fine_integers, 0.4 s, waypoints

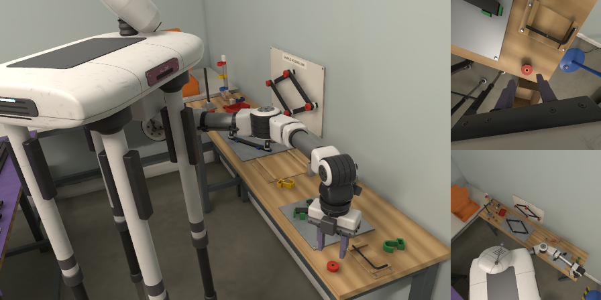R 6 -601 71, -2 0 -100, -22 -98 1, 43. Base. Camera -695 -670 723, 80 38 -47, 38 -92 -9
583,-60129,7129,31190,-3472,-315,4319,0,0,0

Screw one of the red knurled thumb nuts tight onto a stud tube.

-212,-60134,4764,31196,-3475,-310,4319,1,2,1
